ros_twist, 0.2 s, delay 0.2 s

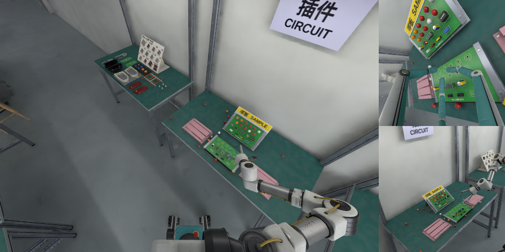R 589 -328 873, 77 0 -64, -62 26 -75, 27, tips 0 -20 199, 17 10 200, -17 10 199. Base. Camera 74 -10 1881, 58 1 -81, 0 -100 -1

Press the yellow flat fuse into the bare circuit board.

twist: {linear: {x: -0.199, y: -0.052, z: -0.073}, angular: {x: -0.27, y: -0.44, z: 0.13}}
gripper: {position: 0.028}
thumb: {thumb_x: 0.000, thumb_y: 0.000, thumb_z: 0.000}
index: {index_x: 0.000, index_y: 0.000, index_z: 0.000}
middle: {middle_x: 0.000, middle_y: 0.000, middle_z: 0.000}
cmd_vel: {linear: {x: 0.000, y: 0.000}, angular: {z: 0.00}}
